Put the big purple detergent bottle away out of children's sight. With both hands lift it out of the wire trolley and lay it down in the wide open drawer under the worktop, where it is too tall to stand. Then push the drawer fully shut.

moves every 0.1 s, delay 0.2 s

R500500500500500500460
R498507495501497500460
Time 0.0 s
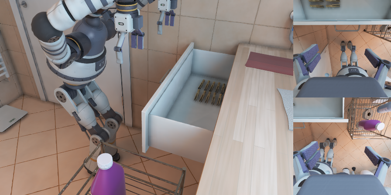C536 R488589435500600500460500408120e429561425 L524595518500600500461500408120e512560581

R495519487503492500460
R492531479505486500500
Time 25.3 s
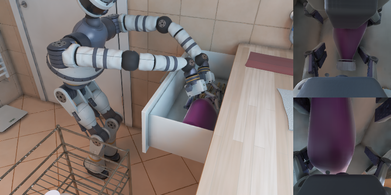C536 R568669455532574440576443470120e486613473 L578670476509559419422554531098e526603558

hold
hold
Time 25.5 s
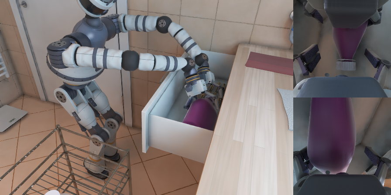C536 R568669455532574440576443470120e486613473 L578670476509559420422554531120e526602558

R498500500501500501500 L499494503
R493499502502500504500 L498482510
R487499505503500507500 L498472516
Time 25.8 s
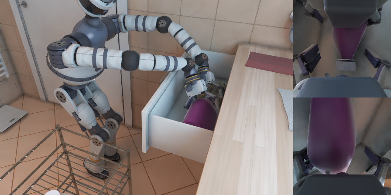C536 R568669455532574440576443470120e486613473 L578670476509559420422554531120e526602558

R481501509504500511500 L496468520
R477505510505500513500 L496475519
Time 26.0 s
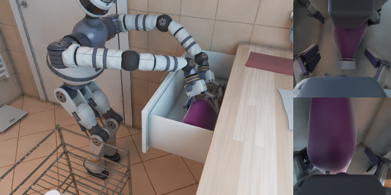C536 R567669455530575441577444469120e486612472 L578667478509559420422554531120e526599559

R475506510506500515500 L497485514
R477494508506501512500 L499487509
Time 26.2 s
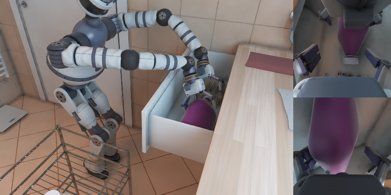C536 R564669456525578443580450468120e486611470 L577661481510559420422555530120e526593563

R484471506505503505500e496480485 L500475507
R488451502505507498500e494470479 L501461507
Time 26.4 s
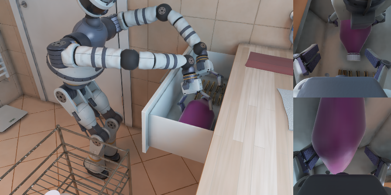C536 R559670458518582445585459466120e486610469 L577658485510559420422555530120e526589566

R490443500507511493500e493467478 L499457507
R489444499509514491460 L499460506
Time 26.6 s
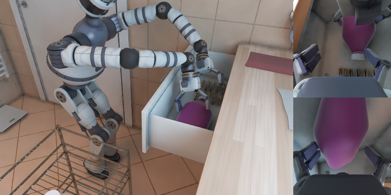C536 R556666459513584448586464464120e485606466 L577654486509559420422554530120e525586567

R489443498510516490460 L499459505
R484444498510517491460 L498458505
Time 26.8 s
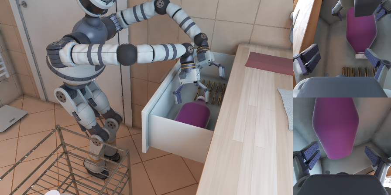C536 R554655460514586451582462457120e484600462 L577645488509559420422554530120e523580569

R478449499510518492500e484472477 L498457504e488479505
R468458501510518492460 L498457504
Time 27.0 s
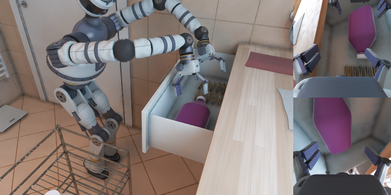C536 R552644459515588455575460447120e481593457 L577638489509559420422554531120e521575569

R458468504510518492460e471473465 L497457503
R449478507510517493460e465467466 L497463502
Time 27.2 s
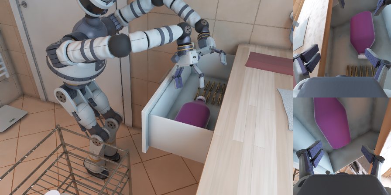C536 R548634459515590459565460436095e478587453 L576629490509559420422554531120e518570570

R442489509510517495460 L498476501
R440500510510516497460 L499489500
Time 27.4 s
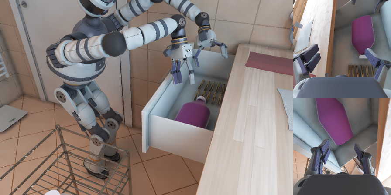C536 R540627460517592463555461426064e473582446 L576621490509559420422554531120e516566570

R440507509510516497500
R444516508511517497500e470504469
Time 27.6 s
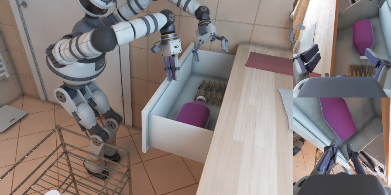C536 R529625461518593468545463419024e466576439 L575615491509559420422554531120e514564570

R452526505511518497500e474513470
R465538501511519497500e481520474
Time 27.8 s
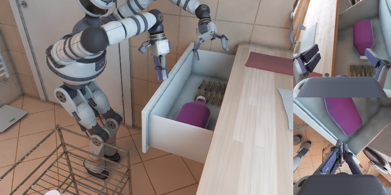C536 R518626463517594472535467412000e459575433 L575614490509559420422554531120e513563570

R478548497511519498500e486524478
R489550495509515499500e492525483
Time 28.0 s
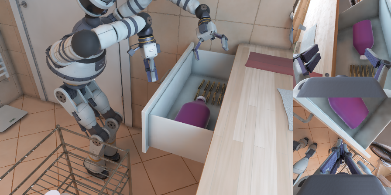C536 R508630464518596476524473407000e454577427 L575614490509559420422554531120e513563570

R497548494506508500500e497524488
R502534495e500517493
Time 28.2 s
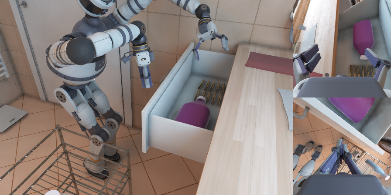C536 R503639463517597481511479403000e451581422 L575614490509559420422554531120e513563570

R501518497e501510497
hold
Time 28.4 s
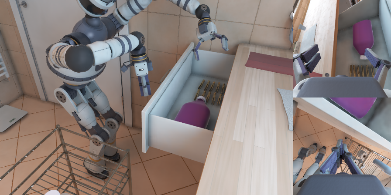C536 R502648462516597484505483402000e450586420 L575614490509559420422554531120e513563570

R500500500
hold
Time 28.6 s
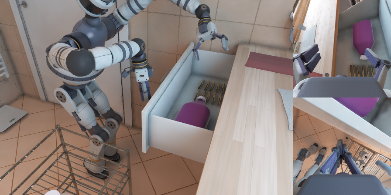C536 R503653462516598485504484401000e450588419 L575614490509559420422554531120e513563570

hold
hold
R509499495500501500500
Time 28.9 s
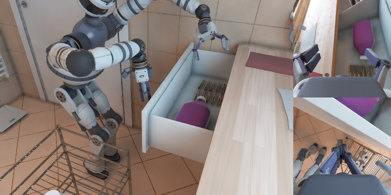C536 R503653462516598485504484401000e450588419 L575614490509559420422554531120e513563570

R519499490500501499500
R529499486499501497500
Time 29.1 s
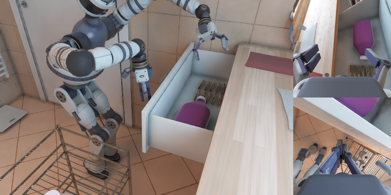C536 R503653461516598485504484401000e450588419 L575614490509559420422554531120e513563570

R534499485497501494500
R540499482495502491500e510504505
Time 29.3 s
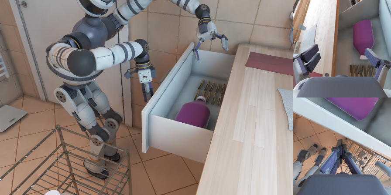C536 R507653459516598485503484401000e451588419 L575614490509559420422554531120e513563570

R545499480493503488500e512504507
R546499479494503486500e512507506
